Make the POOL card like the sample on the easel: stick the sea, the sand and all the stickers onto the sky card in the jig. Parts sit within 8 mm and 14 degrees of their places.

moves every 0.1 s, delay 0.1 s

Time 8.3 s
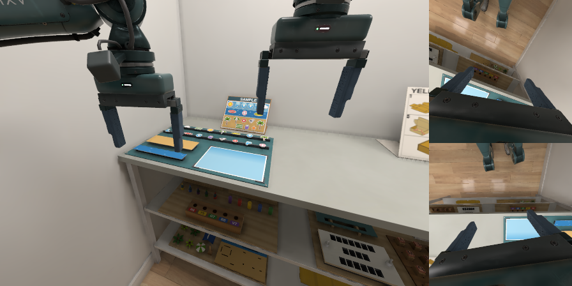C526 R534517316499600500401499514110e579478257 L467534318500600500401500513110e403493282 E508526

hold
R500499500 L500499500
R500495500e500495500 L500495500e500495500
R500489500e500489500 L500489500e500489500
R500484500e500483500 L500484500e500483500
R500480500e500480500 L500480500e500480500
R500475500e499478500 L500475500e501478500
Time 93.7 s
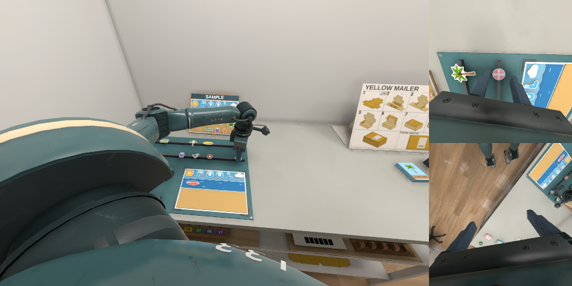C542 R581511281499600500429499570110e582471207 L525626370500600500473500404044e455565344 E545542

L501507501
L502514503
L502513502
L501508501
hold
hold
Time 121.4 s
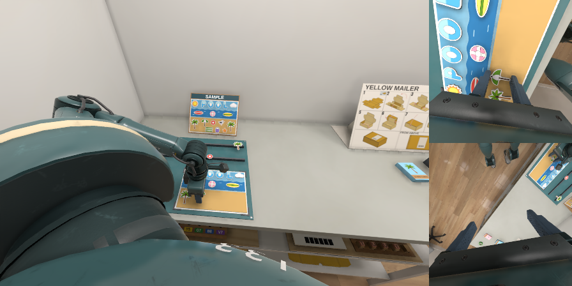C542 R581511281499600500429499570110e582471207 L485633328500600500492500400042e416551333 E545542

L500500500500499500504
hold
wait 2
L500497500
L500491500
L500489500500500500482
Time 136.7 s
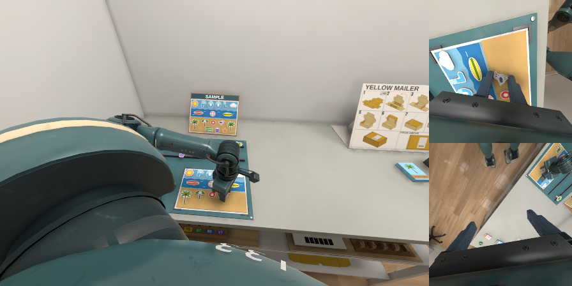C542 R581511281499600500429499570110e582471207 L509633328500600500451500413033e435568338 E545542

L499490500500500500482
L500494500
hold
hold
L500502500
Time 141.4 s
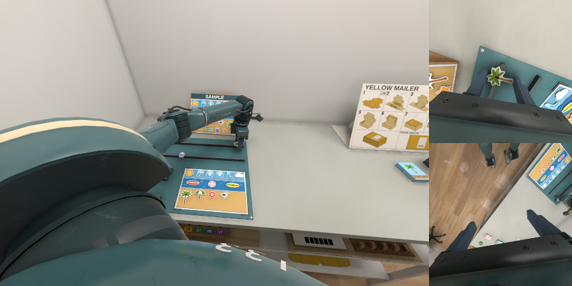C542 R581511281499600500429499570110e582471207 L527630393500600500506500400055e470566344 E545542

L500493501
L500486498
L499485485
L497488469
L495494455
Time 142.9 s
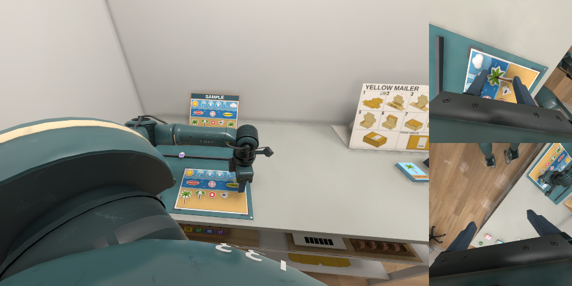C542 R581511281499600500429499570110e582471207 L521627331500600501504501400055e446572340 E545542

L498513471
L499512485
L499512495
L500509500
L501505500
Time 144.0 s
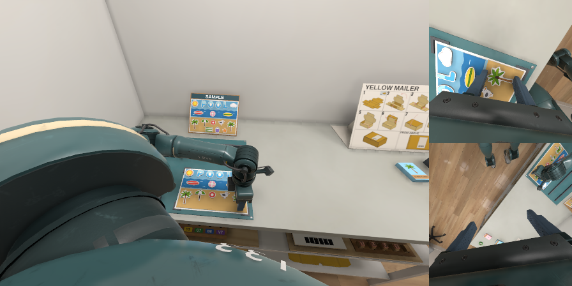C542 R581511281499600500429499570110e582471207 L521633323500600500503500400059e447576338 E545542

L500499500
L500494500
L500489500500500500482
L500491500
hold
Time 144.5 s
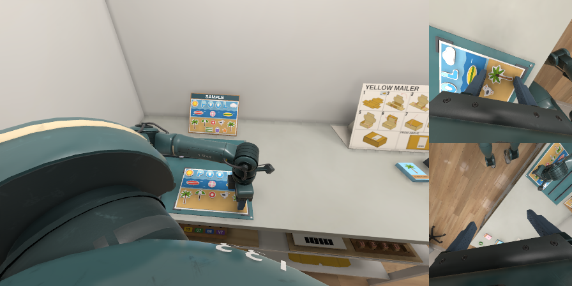C542 R581511281499600500429499570110e582471207 L521630323500600500503500400059e447575338 E545542

hold
hold
hold
hold
hold
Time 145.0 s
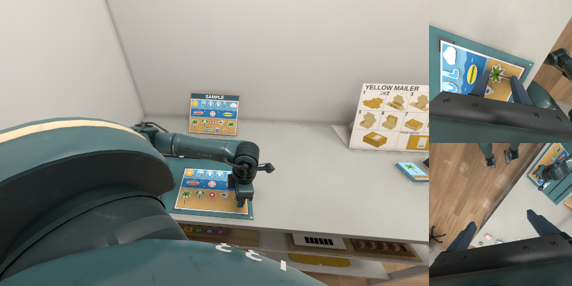C542 R581511281499600500429499570110e582471207 L520630323500600500503500400041e447575338 E545542

hold
L500504500
L500508500
L500509500
L500506500
L500504500
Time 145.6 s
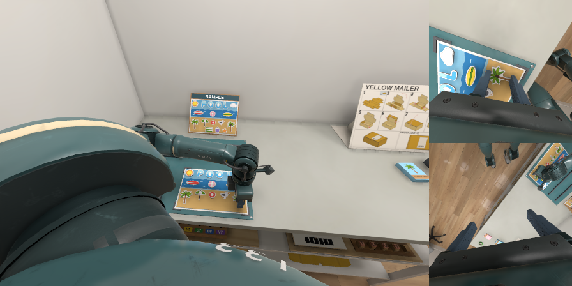C542 R581511281499600500429499570110e582471207 L521632323500600500503500400041e447576338 E545542

hold
hold
L500497500
L499489501
L492480508
L482478516
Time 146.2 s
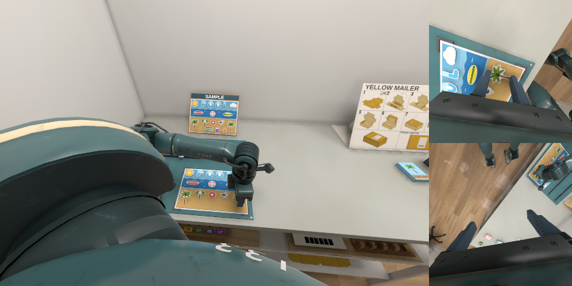C542 R581511281499600500429499570110e582471207 L520629323500600500503500400041e447575338 E545542

L471485527500501500500
L463494533
L459499536
L459499537500501500500
L460500537500502501500
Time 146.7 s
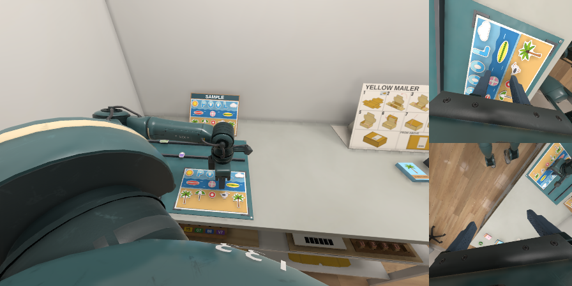C542 R581511281499600500429499570110e582471207 L503624339500600500502500400041e430562338 E545542

L460500537
L460500537500501500500
L459500537500501500500
L459501537500502500500
L460500537
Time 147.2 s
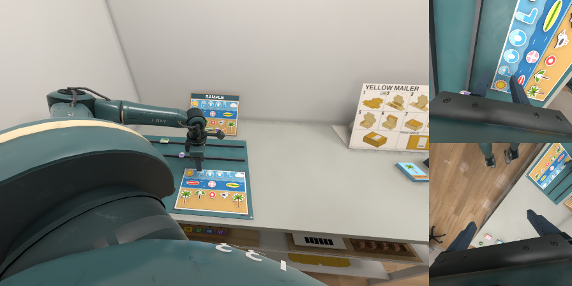C542 R581511281499600500429499570110e582471207 L479624360500600500499500400041e414545333 E545542

L460500537
L459500537500501500500
L459501537500502500500
L460500537
L460500537501501500500
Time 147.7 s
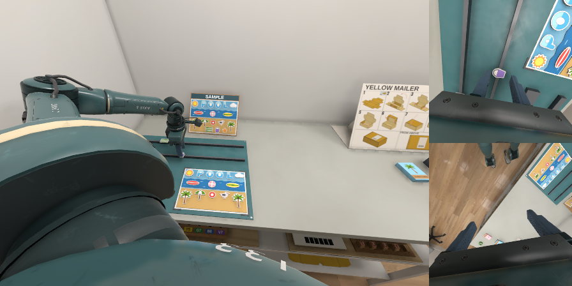C542 R581511281499600500429499570110e582471207 L458624379500600499497499400041e410539330 E545542

L460500537501502500500
L461502535
L464503533
L471503527500501501500
L479502519500502501500
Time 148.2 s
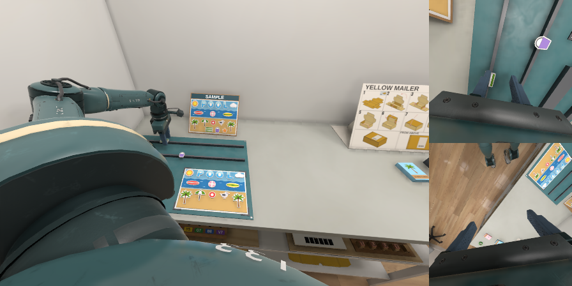C542 R581511281499600500429499570110e582471207 L438625397500600500495500400041e413543332 E545542

L488502511
L493501507501501500500
hold
L499500501
hold
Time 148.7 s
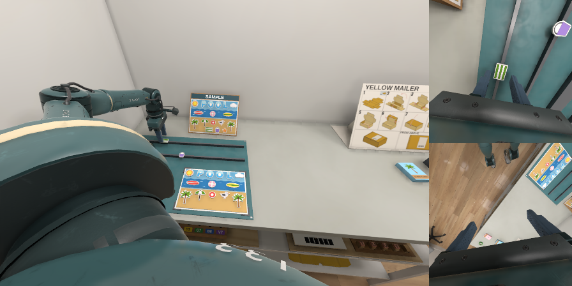C542 R581511281499600500429499570110e582471207 L435625400500600500493500400041e414545332 E545542

hold
L499507501
L499513503
L500513502
L500507501
L499503500
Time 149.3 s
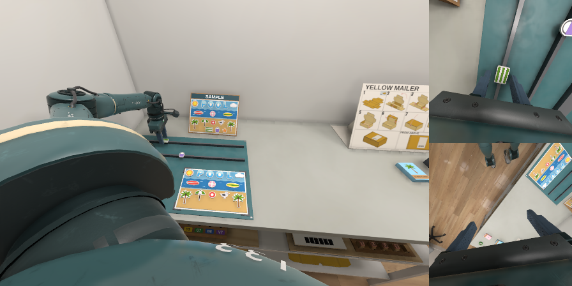C542 R581511281499600500429499570110e582471207 L435630401500600500493500400041e415548333 E545542

hold
hold
L500500500500500500481
hold
hold
hold
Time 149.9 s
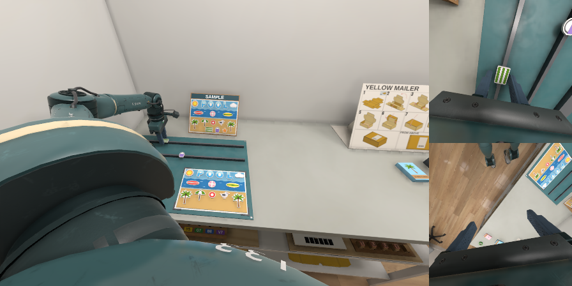C542 R581511281499600500429499570110e582471207 L434630401500600500493500400028e415548333 E545542

hold
hold
L501499500
L500492500
L501486498
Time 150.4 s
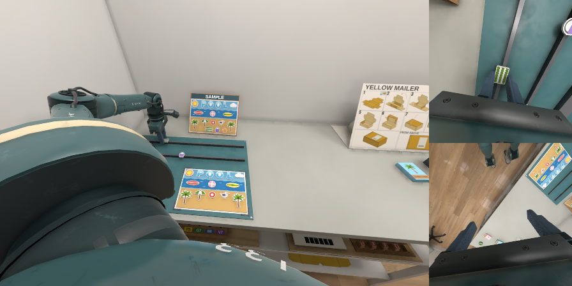C542 R581511281499600500429499570110e582471207 L435630401500600500493500400025e415547333 E545542

L508485488
L517489476
L524494465
L528498458
L529500455
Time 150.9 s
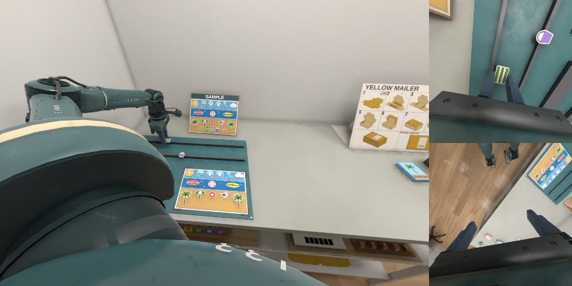C542 R581511281499600500429499570110e582471207 L442624390500600501493501400025e409537329 E545542

L529500455
L529500455
L530500455e495495495
L530500456e497500497
L530500457
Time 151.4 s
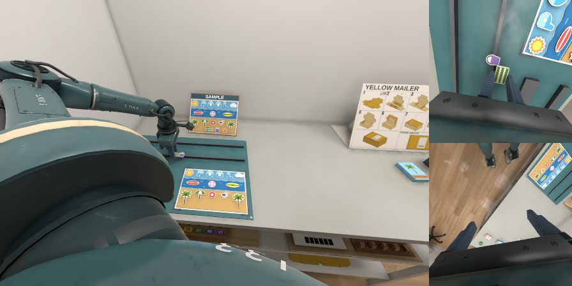C542 R581511281499600500429499570110e582471207 L458624367500600501493501400025e407531326 E545542

L529500456
L530500456
L530500456
L529500456
L529501456
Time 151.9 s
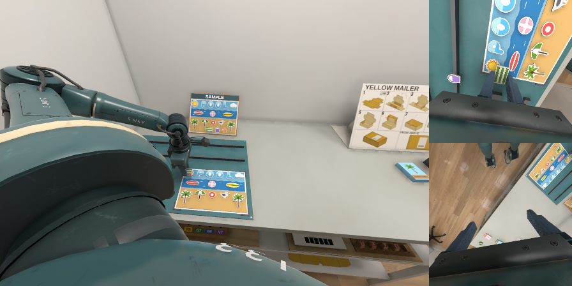C542 R581511281499600500429499570110e582471207 L473624344500600501493501400025e409536329 E545542

L529503457
L527507460
L524510464
L520512470499500500500
L515513478
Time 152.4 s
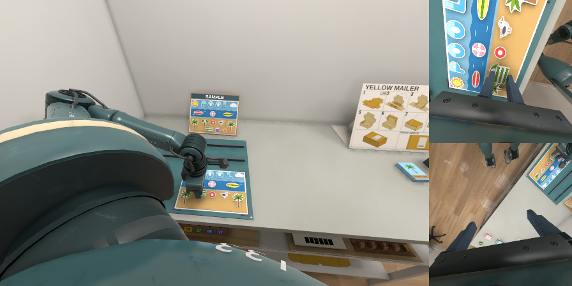C542 R581511281499600500429499570110e582471207 L487627323500600500493500400025e417553333 E545542

L508513488
L502512496
L500508500
L500505500
hold
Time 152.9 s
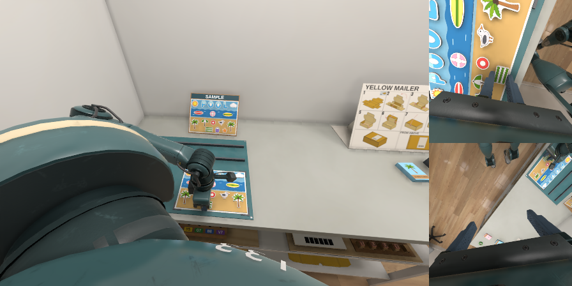C542 R581511281499600500429499570110e582471207 L490633318500600500493500400025e420558334 E545542

hold
hold
L500500500500500500505
hold
hold
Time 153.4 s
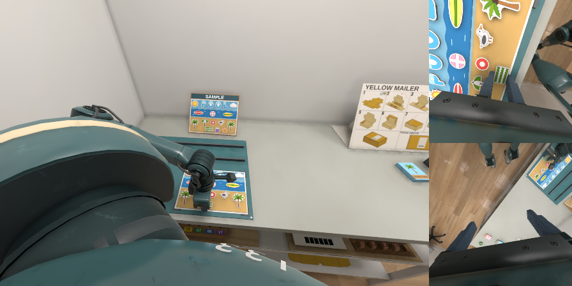C542 R581511281499600500429499570110e582471207 L491633318500600500493500400030e420558334 E545542

hold
L500497500
L500491500
L499489500500500500483
hold
hold
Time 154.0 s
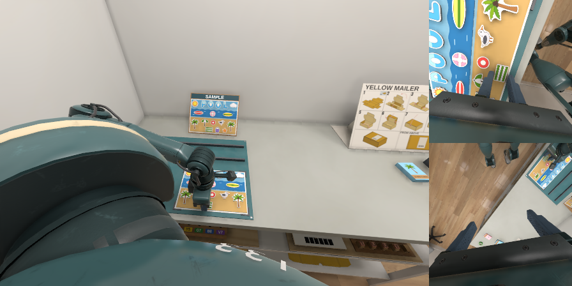C542 R581511281499600500429499570110e582471207 L490630318500600500493500400025e419557334 E545542

hold
L501502500
L501506500
L500509500
L500508500
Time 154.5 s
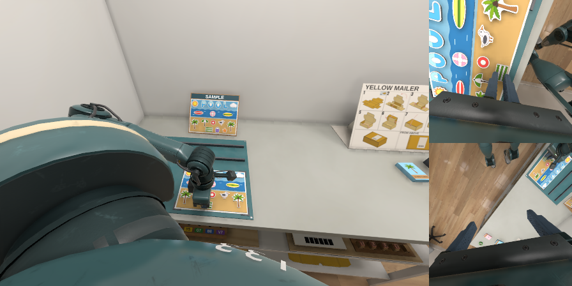C542 R581511281499600500429499570110e582471207 L491631318500600500493500400013e419557334 E545542

L500504500
L500504500
hold
L500504500500500500500
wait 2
L500497500
L499489502500500500532
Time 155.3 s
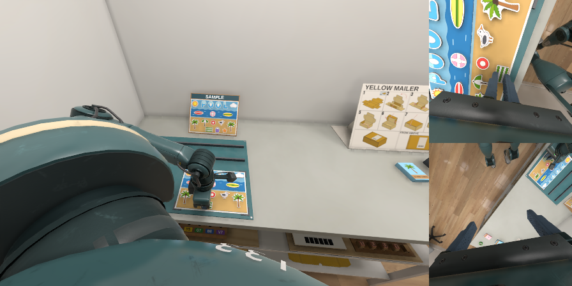C542 R581511281499600500429499570110e582471207 L491632319500600500493500400013e420558334 E545542

L495481510
L490479520
L484486532
L479494542
L477498546
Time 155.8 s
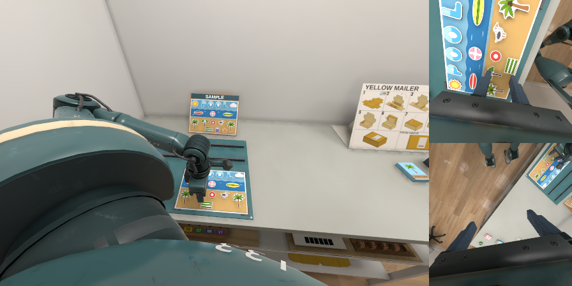C542 R581511281499600500429499570110e582471207 L485625329500600500493500400045e413545332 E545542

L477499546
L478500546
L477501546
L477501546
L477501546
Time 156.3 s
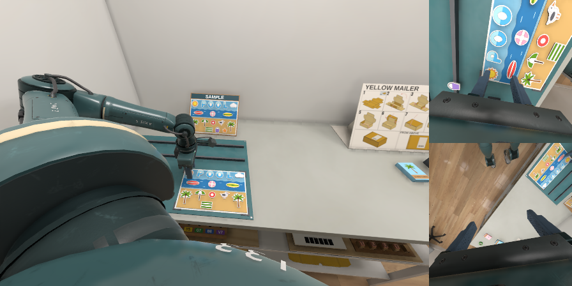C542 R581511281499600500429499570110e582471207 L473624353500600500493500400045e409537329 E545542

L479501544
L480502541
L484503533
L488503524
L493501514
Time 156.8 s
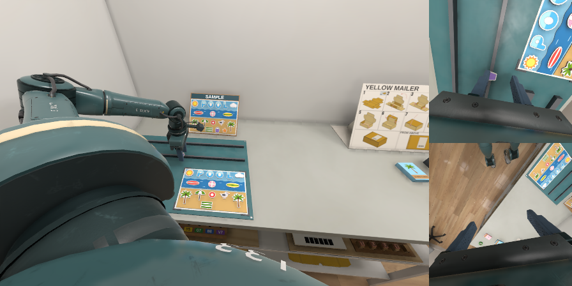C542 R581511281499600500429499570110e582471207 L463625373500600500493500400045e410539330 E545542

L497500507
L499500503
hold
hold
hold
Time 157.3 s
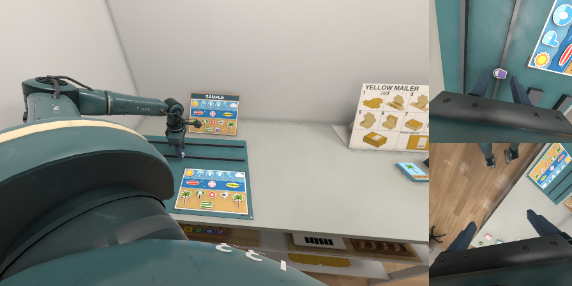C542 R581511281499600500429499570110e582471207 L461626376500600500493500400045e411540330 E545542

L499508502
L499514503
L499513502
L500507501
L500503500
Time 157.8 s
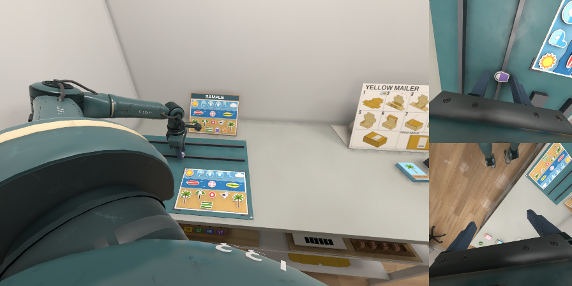C542 R581511281499600500429499570110e582471207 L461630377500600500493500400045e412542331 E545542

hold
hold
L500500500500500500483
hold
hold
hold
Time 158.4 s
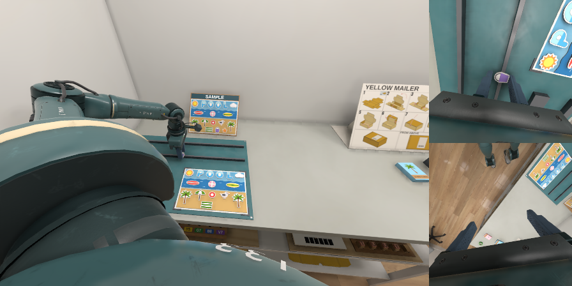C542 R581511281499600500429499570110e582471207 L461630377500600500493500400031e412542331 E545542

L500499502
L500493500
L501486498500500500497
L509485487
L518489474
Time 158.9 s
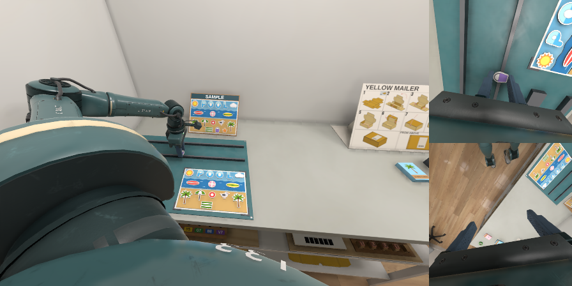C542 R581511281499600500429499570110e582471207 L461627376500600500493500400030e411541331 E545542

L526494462
L530497456
L533499453
L533500452
L533501452
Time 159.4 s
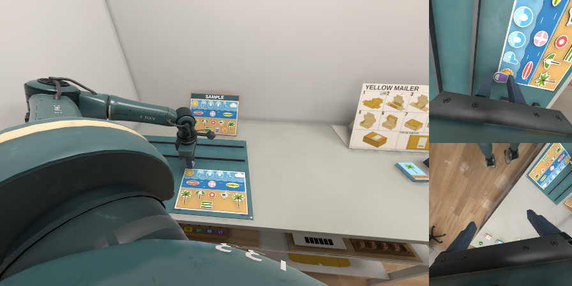C542 R581511281499600500429499570110e582471207 L478624353500600500493500400030e412542331 E545542

L532501453
L532501453e518526509
L532501454e523529510
L531505457
L527510460
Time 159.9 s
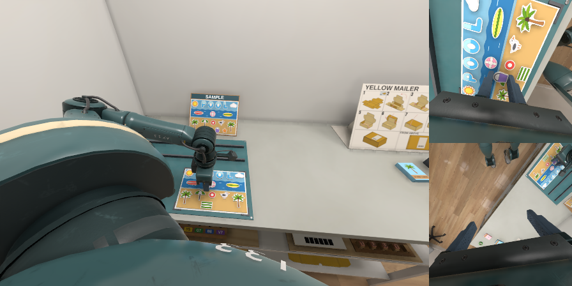C542 R581511281499600500429499570110e582471207 L495625329500600500493500400030e422557336 E545542

L522513468
L516513476
L509512487
L503511495
L500509500
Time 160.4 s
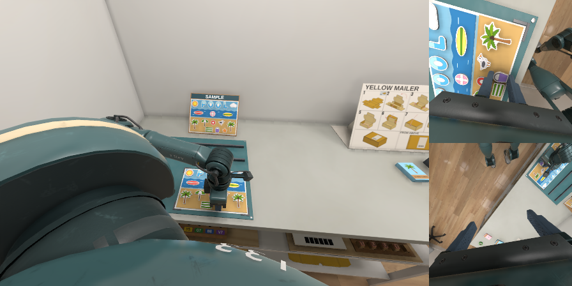C542 R581511281499600500429499570110e582471207 L502631318500600500493500400030e430567336 E545542

L500506500
hold
hold
hold
L500500501500500500504
hold
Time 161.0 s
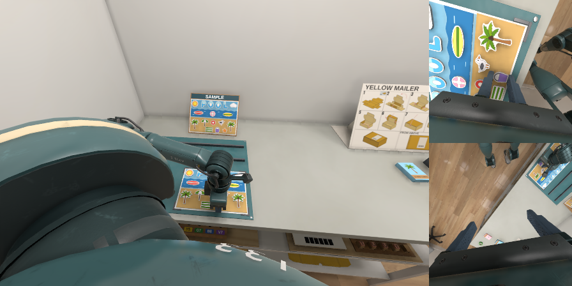C542 R581511281499600500429499570110e582471207 L502633318500600500493500400032e430569336 E545542

hold
hold
L500496500
L499491500
L499490500500500500482
L500494499
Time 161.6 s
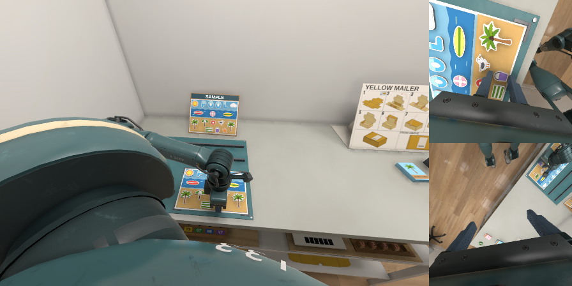C542 R581511281499600500429499570110e582471207 L502631318500600500493500400033e430567336 E545542

hold
L500500500
hold
hold
L500503500
L500507500
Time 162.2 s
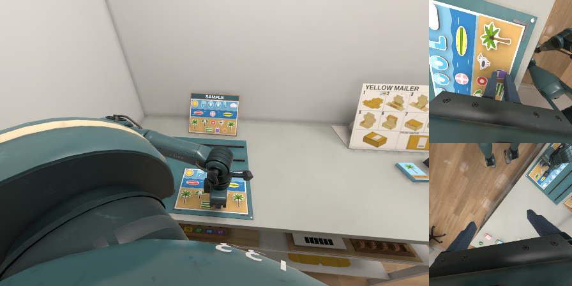C542 R581511281499600500429499570110e582471207 L502630318500600500493500400016e430567336 E545542

L501508500
L501507500
L500504500
L500504500
hold
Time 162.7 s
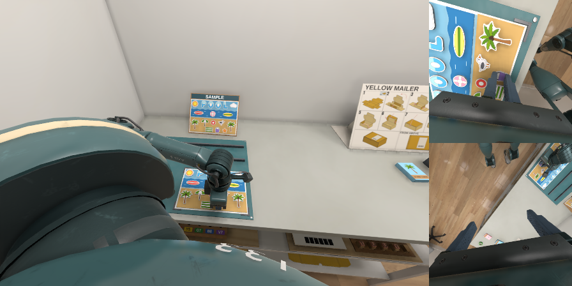C542 R581511281499600500429499570110e582471207 L502633319500600500493500400016e430568336 E545542

hold
L500497500
L498489501500500500525
L490480507
L478478515
L466485523
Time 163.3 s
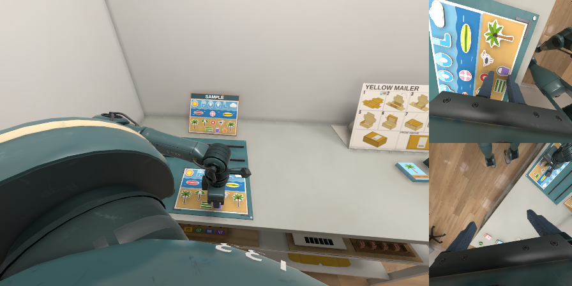C542 R581511281499600500429499570110e582471207 L498626321500600500493500400037e425561336 E545542

L457494529
L453499532
L453500533
L453500533
L453500533
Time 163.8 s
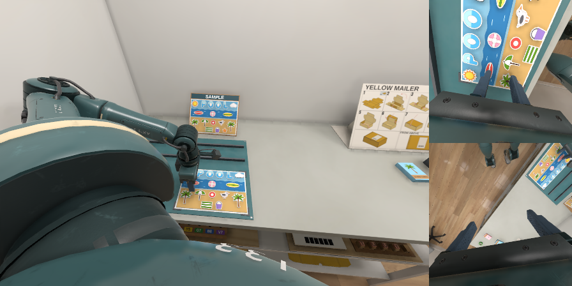C542 R581511281499600500429499570110e582471207 L474624337500600500493500400041e408535328 E545542

L453500533
L453500533
L453500533e494479487
L453500533e495485489
L453500533e496491492
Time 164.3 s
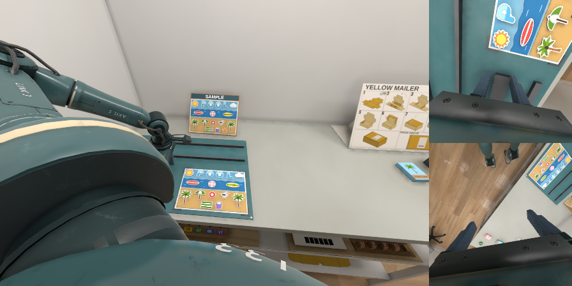C542 R581511281499600500429499570110e582471207 L452624353500600500493500400041e405521322 E545542

L453500533
L453501533
L453501533
L455501532
L458502529
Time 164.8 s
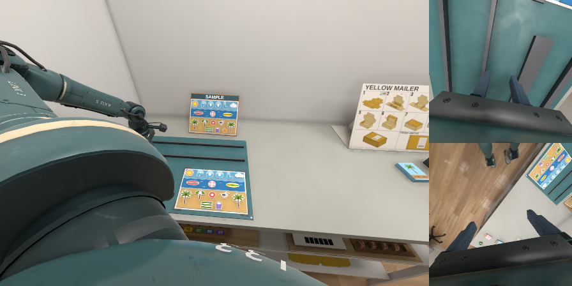C542 R581511281499600500429499570110e582471207 L427624370500600500493500400041e403519319 E545542

L466503523
L476503517
L485502510
L492501506
hold
